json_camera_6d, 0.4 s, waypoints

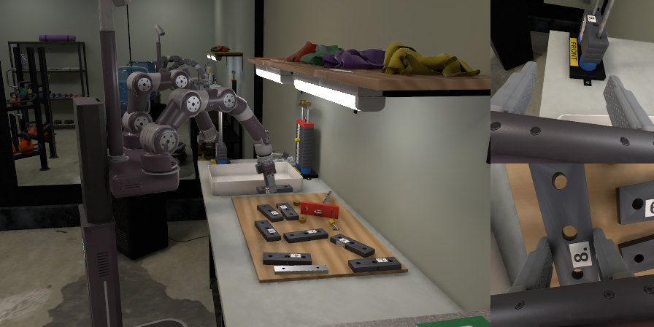R 111 103 1856, 19 94 30, 23 25 -94, 50. L -182 -111 2198, -5 17 98, 100 0 5, 84. Base. Camera 662, 0 -97 -26
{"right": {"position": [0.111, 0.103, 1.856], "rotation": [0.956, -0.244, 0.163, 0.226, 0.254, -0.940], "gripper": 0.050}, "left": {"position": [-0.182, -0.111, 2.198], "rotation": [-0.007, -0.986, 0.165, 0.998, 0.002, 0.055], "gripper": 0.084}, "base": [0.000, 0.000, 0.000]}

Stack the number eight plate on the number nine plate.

{"right": {"position": [0.113, 0.094, 1.856], "rotation": [0.962, -0.241, 0.131, 0.196, 0.269, -0.943], "gripper": 0.040}, "left": {"position": [-0.198, -0.100, 2.076], "rotation": [0.040, -0.998, 0.040, 0.998, 0.039, -0.040], "gripper": 0.084}, "base": [0.000, 0.000, 0.000]}
